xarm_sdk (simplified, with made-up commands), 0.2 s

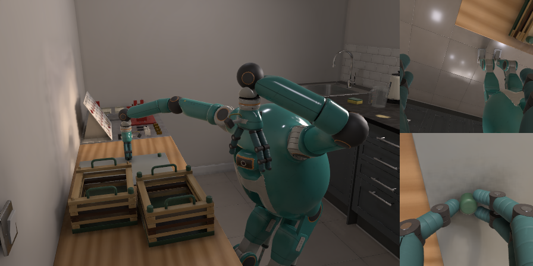R 398 -730 829, 1 3 -100, 30 95 3, 16, tips 0 -17 146, 12 16 147, -12 17 147. L 399 313 1169, 0 0 -100, 0 -100 0, 126, tips 0 75 145, 12 -74 147, -12 -74 147. Base. Camera 1004 1049 1552, -49 -81 -31, -85 52 -2
right.set_servo_cartesian([398.2, -730.4, 829.1, 178.1, 0.3, 162.7])
right.set_gripper_position(107)
right.move_thumb(0.0, -16.6, 145.6)
right.move_index(11.5, 15.8, 146.7)
right.move_middle(-11.5, 16.9, 146.5)
left.set_servo_cartesian([398.6, 313.1, 1169.0, 179.9, -0.1, 0.0])
left.set_gripper_position(850)
left.move_thumb(0.0, 75.1, 145.4)
left.move_index(11.5, -74.1, 146.5)
left.move_middle(-11.5, -74.1, 146.5)
base.move(0.0, 0.0, 0.0)

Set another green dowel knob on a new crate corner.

right.set_servo_cartesian([398.2, -730.4, 829.0, 178.1, 0.3, 162.7])
right.set_gripper_position(2)
right.move_thumb(0.0, -5.7, 140.6)
right.move_index(11.5, 7.8, 143.7)
right.move_middle(-11.5, 8.9, 143.5)
left.set_servo_cartesian([398.6, 313.1, 1168.8, 179.9, -0.1, 0.0])
